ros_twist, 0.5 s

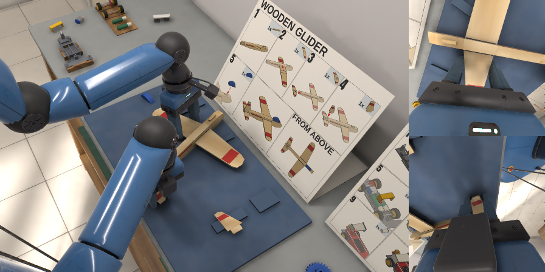R 393 44 33, -1 9 -100, -100 -8 0, 29. L 549 195 34, 4 -13 -99, -94 -34 1, 56. Base. Camera 217 -419 811, 35 55 -76, 85 -53 0

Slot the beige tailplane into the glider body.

right_twist: {linear: {x: 0.007, y: 0.003, z: -0.001}, angular: {x: 0.00, y: 0.00, z: 0.00}}
right_gripper: {position: 0.000}
left_twist: {linear: {x: 0.000, y: 0.000, z: 0.000}, angular: {x: 0.00, y: 0.00, z: 0.00}}
left_gripper: {position: 0.047}
cmd_vel: {linear: {x: 0.000, y: 0.000}, angular: {z: 0.000}}
